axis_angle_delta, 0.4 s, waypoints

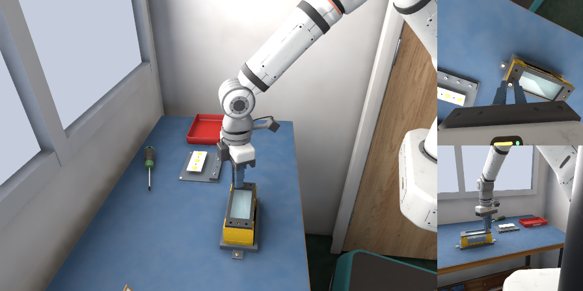R 548 290 881, 0 -1 -100, -69 73 0, 15. Camera 318 852 1371, 38 -76 -54, -90 -43 -3

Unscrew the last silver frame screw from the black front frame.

gripper: 0.0
